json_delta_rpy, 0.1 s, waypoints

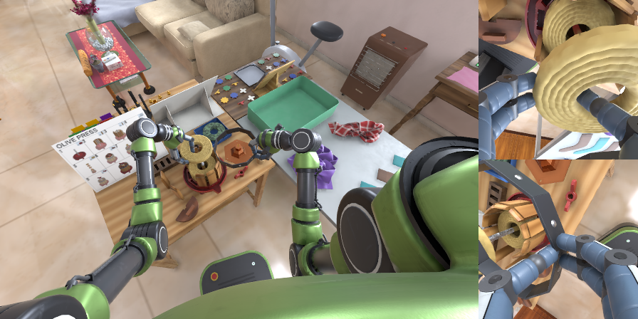R 488 -203 1102, 30 23 -92, -60 -71 -37, 0, tips 0 -7 145, 12 7 146, -12 7 146. L 594 64 1040, -18 -26 -95, 69 -72 7, 37, tips 0 26 144, 12 -27 146, -12 -29 146. Base. Camera 100 -19 1757, 49 -14 -86, -28 -96 0

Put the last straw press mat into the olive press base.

{"right": {"position": {"x": 0.3, "y": 0.1, "z": 1.9}, "rotation": {"roll": -0.1, "pitch": 0.1, "yaw": 0.2}, "thumb": {"thumb_x": 0.0, "thumb_y": 23.2, "thumb_z": -14.0}, "index": {"index_x": 0.0, "index_y": -17.0, "index_z": -9.0}, "middle": {"middle_x": 0.0, "middle_y": -17.1, "middle_z": -8.6}}, "left": {"position": {"x": -0.2, "y": -0.4, "z": -59.9}, "rotation": {"roll": -0.2, "pitch": -0.2, "yaw": 0.2}, "grip": 0.18, "thumb": {"thumb_x": 0.0, "thumb_y": -22.3, "thumb_z": -8.4}, "index": {"index_x": 0.0, "index_y": 18.5, "index_z": -5.1}, "middle": {"middle_x": 0.0, "middle_y": 22.5, "middle_z": -6.9}}, "base": {"forward": -0.5, "left": 0.2, "turn_left": 0.1}}
